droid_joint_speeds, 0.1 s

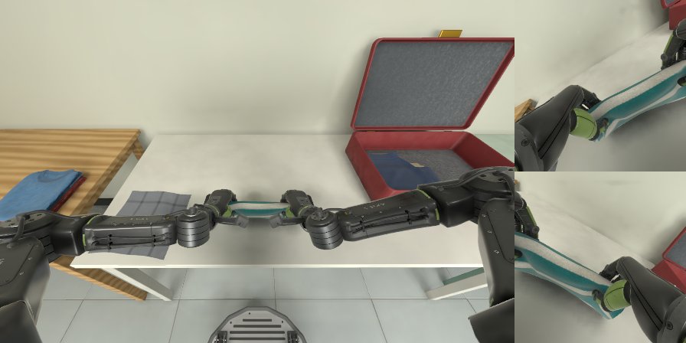R joints 82 41 -118 129 8 -72 118, 434 -91 96, 23 20 -95, 97 -1 24, 13, tips 17 38 122, 21 65 126, 4 66 125, -13 62 122, -27 61 109. L joints 59 44 -91 128 7 -74 96, 435 83 97, 23 -20 -95, -97 1 -24, 12, tips 19 -38 123, 22 -65 126, 3 -65 125, -13 -61 122, -28 -60 109. Torso joints 414. Base. Head 0 46. Camera 103 0 624, 69 0 -72, 0 -100 0

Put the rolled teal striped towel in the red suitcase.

[0.13, 0.04, 0.12, 0.07, 0.15, -0.03, -0.11, 1.00, 0.000, 0.000, 0.000, 0.000, 0.000, 0.000, 0.000, 0.000, 0.000, 0.000, 0.000, 0.000, 0.000, 0.000, 0.000, 0.13, 0.02, 0.12, 0.07, 0.19, -0.06, -0.10, 1.00, 0.000, 0.000, 0.000, 0.000, 0.000, 0.000, 0.000, 0.000, 0.000, 0.000, 0.000, 0.000, 0.000, 0.000, 0.000, 0.000, 0.000, 0.000, 0.00, 0.00, 0.00]
